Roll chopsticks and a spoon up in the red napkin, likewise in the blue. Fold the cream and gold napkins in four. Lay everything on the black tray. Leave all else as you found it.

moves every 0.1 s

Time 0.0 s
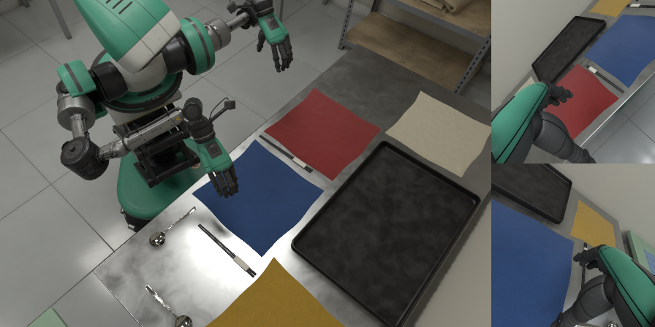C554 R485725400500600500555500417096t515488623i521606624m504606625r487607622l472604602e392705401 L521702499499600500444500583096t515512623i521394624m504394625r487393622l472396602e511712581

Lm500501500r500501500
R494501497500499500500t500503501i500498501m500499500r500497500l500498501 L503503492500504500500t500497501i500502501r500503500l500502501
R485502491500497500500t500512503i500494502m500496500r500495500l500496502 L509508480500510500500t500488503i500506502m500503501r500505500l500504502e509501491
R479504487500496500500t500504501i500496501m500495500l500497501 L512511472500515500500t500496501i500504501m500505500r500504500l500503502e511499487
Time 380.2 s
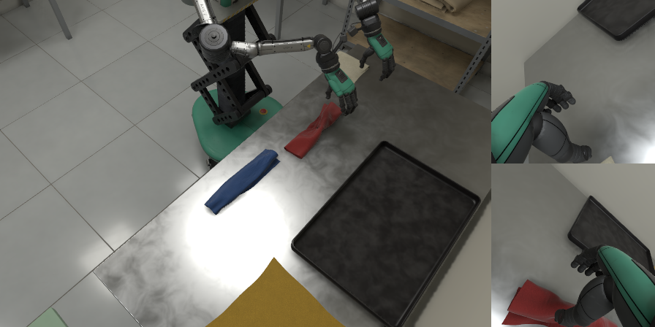C554 R579733477499600501573502432072t515503624i521591625m504591625r488591622l473593608e477684495 L616733517497600503427496568072t515497624i521410625m504410625r488409622l473410609e593689620

B508438499
B509435499
B509433499
B509432499
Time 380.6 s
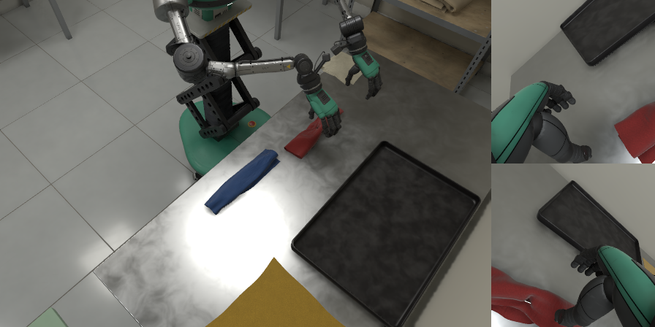C554 R562733453499600501573502432072t515503624i521591625m504591625r488591622l473593608e460684472 L600733494497600503427496568072t515497624i521410625m504410625r488409622l473410609e576689597

B509431500
B509429500
B509428499
B509428499
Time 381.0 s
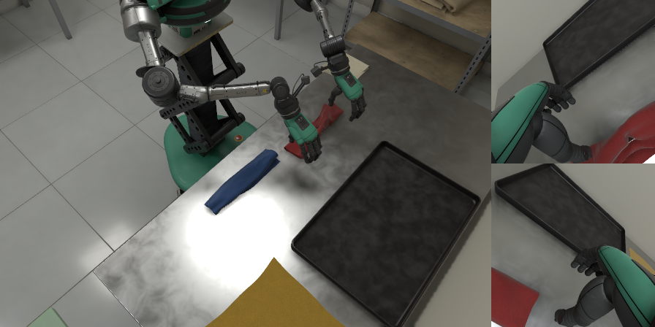C554 R543733428499600501573502432072t515503624i521591625m504591625r488591622l473593608e442684447 L581733468497600503427496568072t515497624i521410625m504410625r488409622l473410609e558689572

B509428499
B509427499
B509427499
B509428500
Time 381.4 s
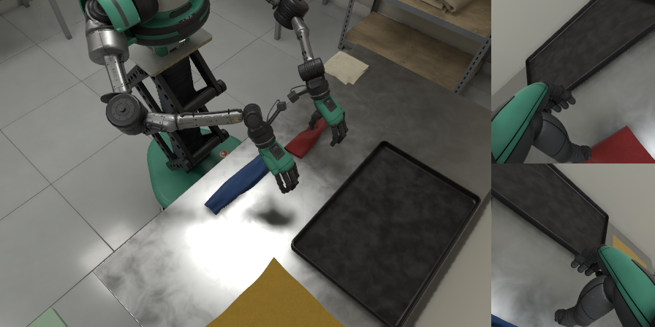C554 R524733402499600501573502432072t515503624i521591625m504591625r488591622l473593608e423684421 L562733442497600503427496568072t515497624i521410625m504410625r488409622l473410609e540689546

B509429500
B509430499
B509432499
B509434499
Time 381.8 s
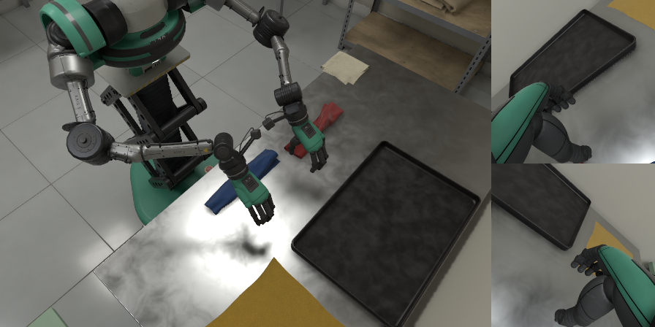C554 R506733377499600501573502431072t515503624i521591625m504591625r488591622l473593608e405684397 L544733417497600503427496569072t515497624i521410625m504410625r488409622l473410609e522689521

B508435499
B508437499
B508440500
B507443500
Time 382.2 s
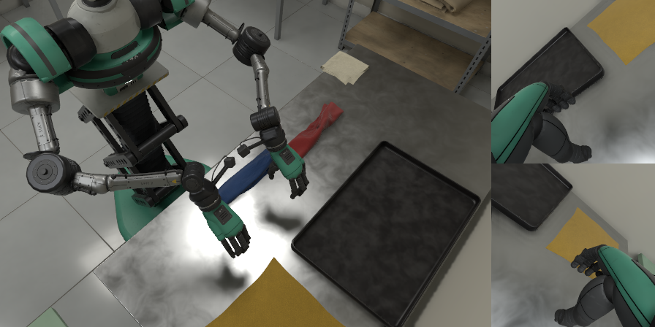C554 R490733355499600501573502431072t515503624i521591625m504591625r488591622l473593608e388684374 L528733395497600503427496569072t515497624i521410625m504410625r488409622l473410609e505689498

B507445499
B507448499
B506452500
B505456500
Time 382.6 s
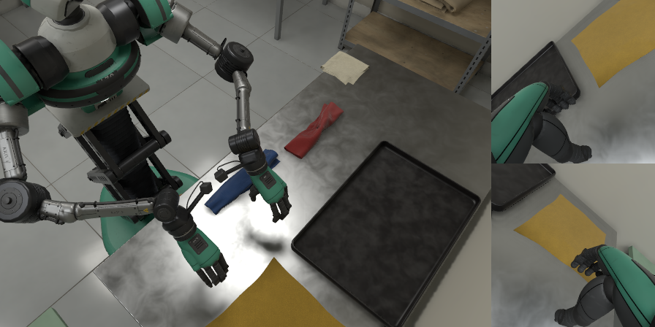C554 R477733337499600501573502431072t515503624i521591625m504591625r488591622l473593608e375684356 L515733377497600503427496569072t515497624i521410625m504410625r488409622l473410609e492689480

B505459499
B505463499
B504467500
B504471500
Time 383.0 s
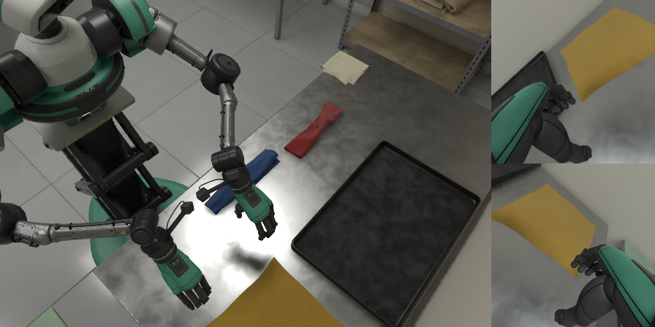C554 R467733324499600501572502431072t515503624i521591625m504591625r488591622l473593608e365684343 L505733364497600503428496569072t515497624i521410625m504410625r488409622l473410609e482689466

B503475500
B503480500
B502484500
B501489499
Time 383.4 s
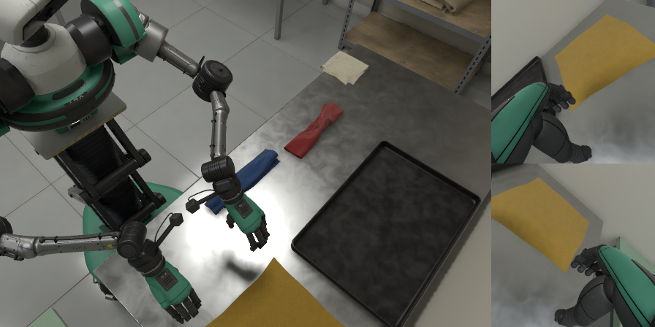C554 R462733317499600501572502431072t515503624i521591625m504591625r488591622l473593608e359684335 L500733357497600503428496569072t515497624i521410625m504410625r488409622l473410609e477689459

B501493500
hold
hold
hold
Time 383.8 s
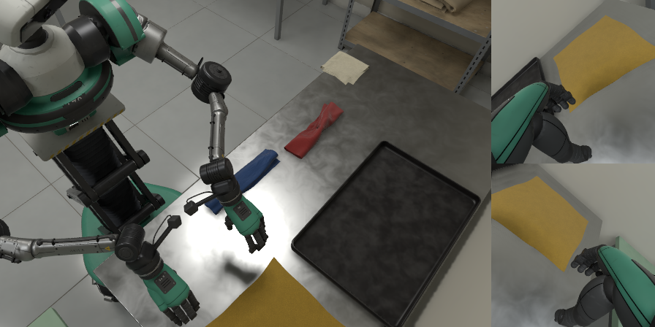C554 R462733317499600501572502431072t515503624i521591625m504591625r488591622l473593608e358684334 L500733356497600503428496569072t515497624i521410625m504410625r488409622l473410609e476689457

hold
hold
R500501499 L501500499
R506506497 L507505496
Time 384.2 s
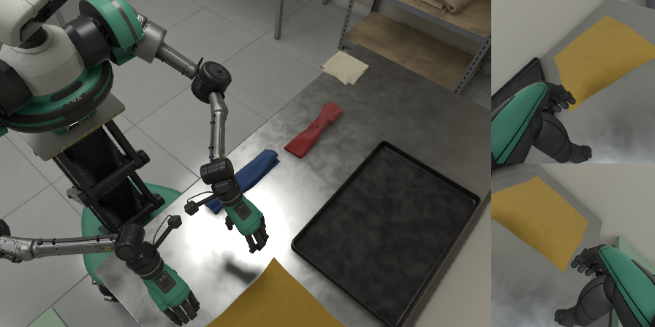C554 R462733316499600501572502431072t515503624i521591625m504591625r488591622l473593608e358684334 L500734356497600503428496569072t515497624i521410625m504410625r488409622l473410609e476689457

R512511495501499501500 L514511492
R514513494 L517514491500499501500
R514513494501500501500 L516514491
R512513494 L514512492500499500500
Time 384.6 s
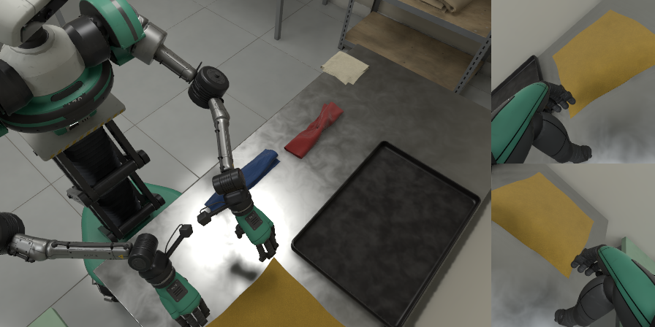C554 R468739314497600503573504432072t515503624i521591625m504591625r488591622l473593608e365685336 L507740352496600503427495568072t515497624i521410625m504410625r488409622l473410609e474689452

R511512495500499500500 L512512493
R509512496500499500500 L511512494
R508512496 L510513494
R506513496500500500500 L508513495
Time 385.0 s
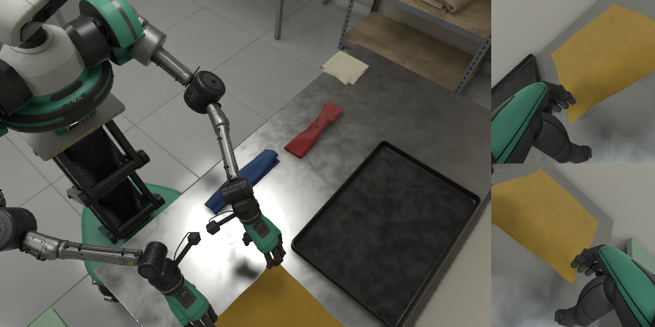C554 R471744312497600503573505432072t515503624i521591625m504591625r488591622l473593608e370686340 L511744350496600503427495568072t515497624i521410625m504410625r488409622l473410609e471689447

R505513497 L506513496
R504512498500500500500 L505513496
R503512498 L504513497
R503512499 L502512498
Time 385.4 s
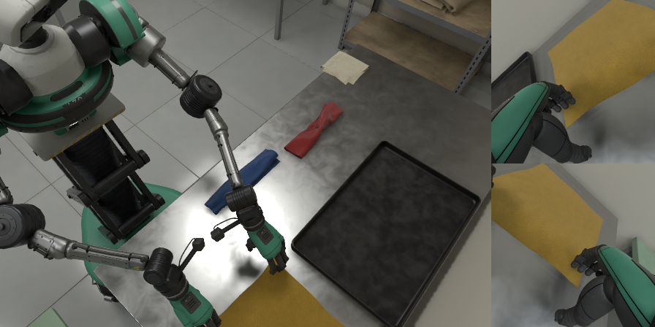C554 R473750311496600504574505433072t515503624i521591625m504591625r488591622l473593608e374687342 L514751348496600503427495568072t515497624i521410625m504410625r488409622l473410609e469689443

R502511499 L502511499
R501509500 L501509499
R500507500 L500507500
R500506500 L500506500
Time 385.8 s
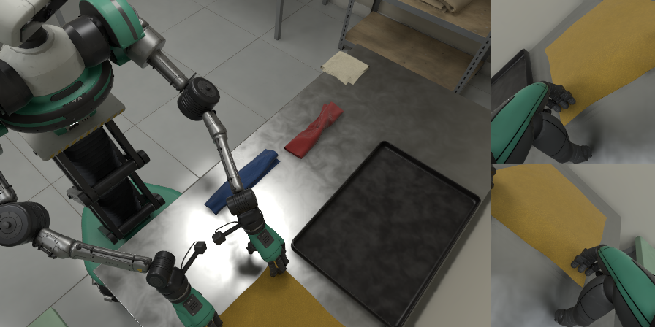C554 R474754311496600504574505432072t515503624i521591625m504591625r488591622l473593608e376688344 L515755348496600503427495568072t515497624i521410625m504410625r488409622l473410609e467690441

R499504500 L500504500
R499503500
L500503500501499501500m500499501
L500503500m500499501
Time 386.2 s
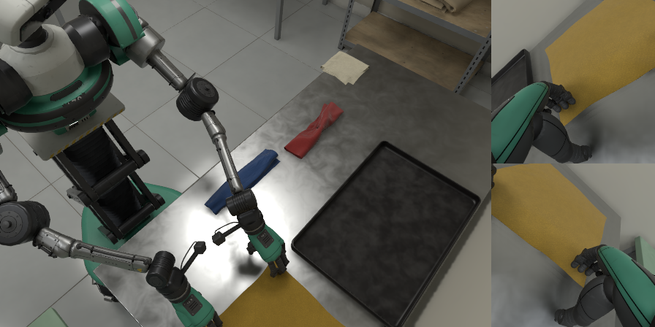C554 R474754311497600503574504433072t515503624i521591625m504591625r488591622l473593608e376688345 L515755348497600503426496568072t515497624i521410625m504410625r488409622l473410609e467690441

Rm501500501 L500503501501500501500
Lm500498501
hold
R499503501m500501501 L499504501m500498501
R496503501 L496504502
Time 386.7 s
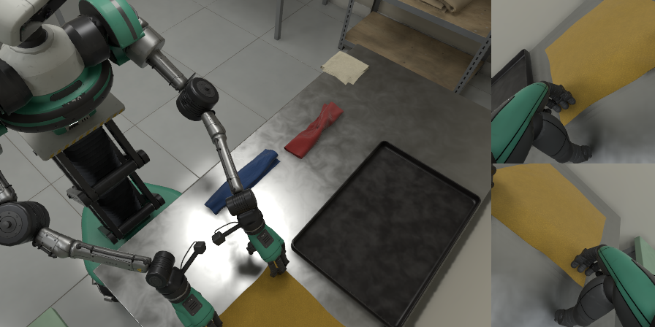C554 R474754311497600503574504432073t515503624i521591625m504591625r488591622l473593608e375688344 L515755348497600503427496568072t515497624i521410625m504410625r488409622l473410609e467690441

R493503502 L493503503m500498501
R490503502 L490503504
R489503502 L489504504m501500501
R488503502m500498500 L487504504m501501501
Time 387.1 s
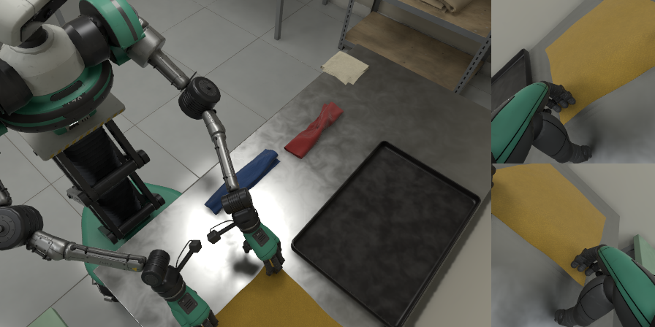C554 R471754311497600502574504433073t515503624i521591625m504592625r488591622l473593608e371690342 L512755349497600503427496568073t515497624i521410625m504407625r488409622l473410609e468692444

R487503503 L486503505
R485503503e485500492 L485504506m500502501
R484502503 L483504506m500503500e503503510
R482502503 L481504506
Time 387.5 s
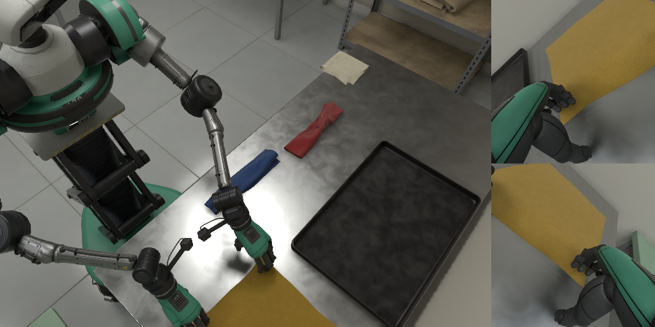C554 R465754313497600503574504432073t515503624i521591625m504591625r488591622l473593608e364690339 L505755351497600503427496568073t515497624i521410625m504407626r488409622l473410609e469694448

R480502504 L479503506m500504500
R478502504 L477503506
R477502504m499499501 L476503507
R476502504 L475503507
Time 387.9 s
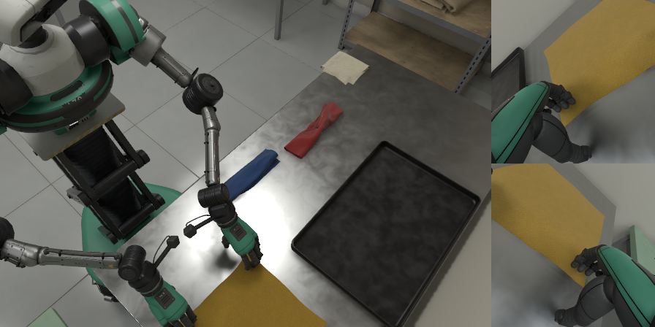C554 R456754314497600503574504433073t515503624i521591625m504591625r488591622l473593608e355691336 L496755353497600503427496568072t515497624i521410625m504410625r488409622l473410609e469696453

R476502504 L475503507
R476503504 L475502507
R477503504m500498500 L476502507
R478503505 L478502507
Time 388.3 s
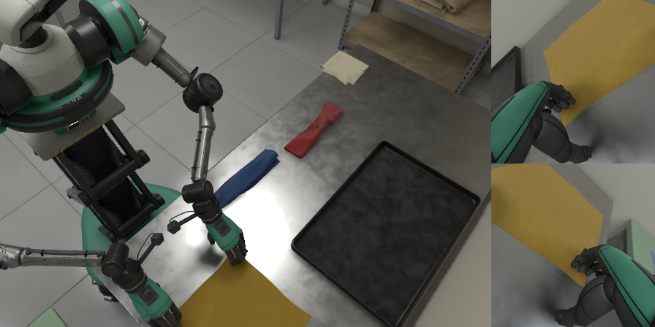C554 R447754316497600503574504433073t515503624i521591625m504591625r488591622l473593608e345691334 L485755355497600503427496568072t515497624i521410625m504410625r488409622l473410609e468699456

R479503505 L479502507m500500501
R480502505 L480502507
R481502506 L481502507e500502505
R483502506m500500501 L482503507e500502505
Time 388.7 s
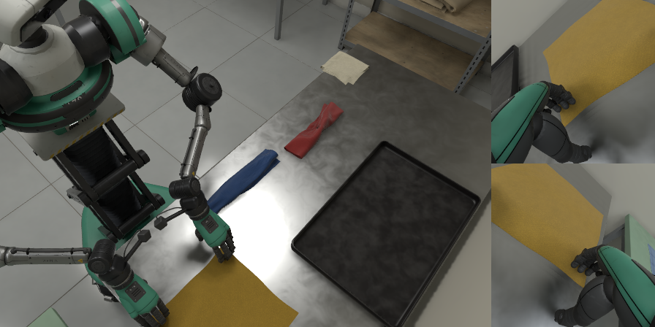C554 R440754318497600503574504432072t515503624i521591625m504590625r488591622l473593608e337690334 L478755357497600503427496568072t515497624i521410625m504410626r488409622l473410609e468701459

R483502505 L483503507e499503504
R483502505 L483503508m499500500
R484503506e487494498 L484503508
R485503506m500499500 L484503508
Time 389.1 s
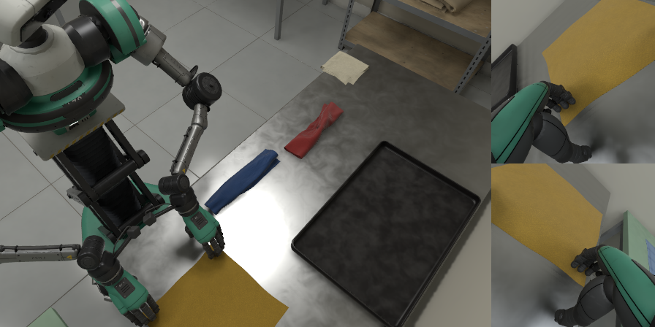C554 R432754321497600503574504433073t515503624i521591625m504591626r488591622l473593608e331689333 L470755360497600503427496568072t515497624i521410625m504409625r488409622l473410609e467702461

R485503505 L486502507
R490503504 L491502505m501501500
hold
hold
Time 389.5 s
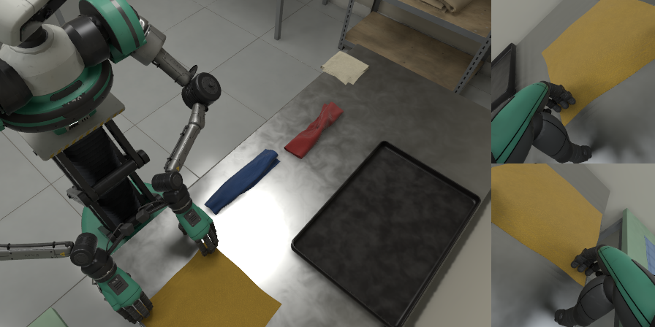C554 R428754322497600503574504433073t515503624i521591625m504591625r488591622l473593608e327688333 L466755362497600503427496568072t515497624i521410625m504409625r488409622l473410609e467703462

hold
L500502500
R500502499 L501502500 B499499500
R502502499 L503502500 B497498500
R504502499 L504502500 B496497501
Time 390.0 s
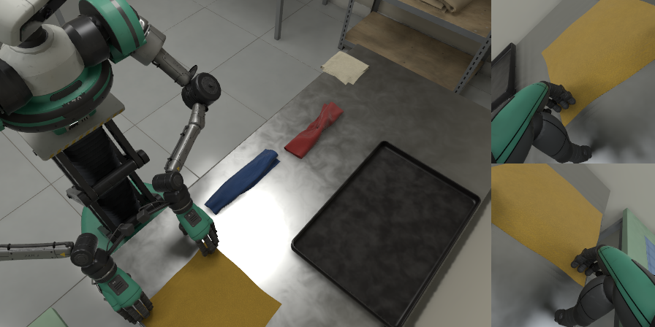C554 R429754322497600503574504433072t515503624i521591625m504590625r488591622l473593608e327688333 L466755362497600503427495568072t515497624i521410625m504410625r488409622l473410609e466703462

R505502499 L505502499 B495497501
R506502499 L507502499m499500501 B494496501
R508502498 L509502499 B493495501
R509502498 L510502499 B492494501
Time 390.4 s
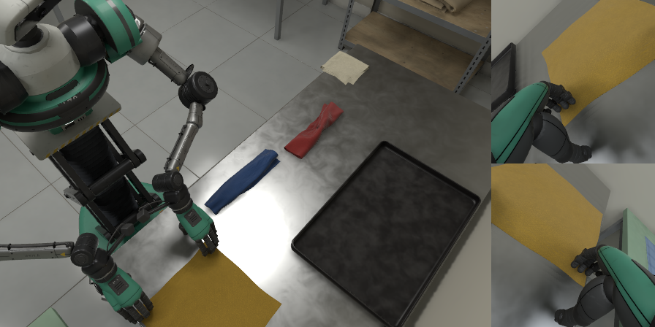C554 R429754322497600503574504433072t515503624i521591625m504590625r488591622l473593608e327689333 L466755362497600503427495568072t515497624i521410625m504410625r488409622l473410609e464702462

R510502498m500501501 L511502498m499499501 B491493501
R511502498501501501500 L512502498 B490492501
R512503498 L513503497 B489492501
R513503497m500502500 L514503497m500498500 B488491501
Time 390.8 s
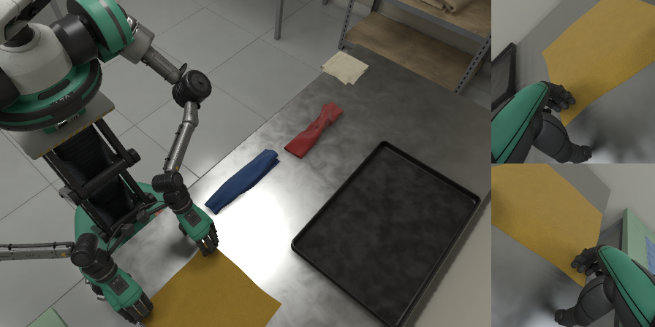C554 R429754322497600503574505432072t515503624i521591625m504590625r488591622l473593608e327690334 L466755362497600503426495568072t515497624i521410625m503411625r488409622l473410609e459701462

R514503497 L515503497 B487491502
R514503496 L515503497 B487491502
R515502497 L516502497501501501500m500497501 B487491501
R516502497 L517502497 B487490501
